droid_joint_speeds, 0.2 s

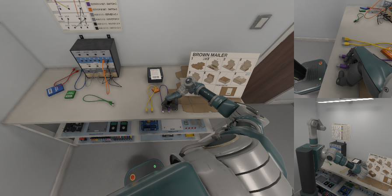R joints 14 58 -26 78 -69 84 128, 376 -298 8, -51 31 -80, 52 85 -1, 18, tips 17 24 107, 17 69 107, 7 44 74, -10 40 66, -22 39 60. Torso joints 723. Base. Camera 119 -33 634, 53 -21 -82, -37 -93 0

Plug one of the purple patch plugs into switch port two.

[-0.01, -0.03, -0.02, -0.11, -0.01, 0.00, -0.10, 0.86, -0.001, -0.005, 0.000, 0.006, -0.026, -0.008, 0.000, 0.000, -0.005, 0.000, 0.000, -0.005, 0.001, 0.000, -0.009, 0.000, 0.000, 0.000, 0.00]
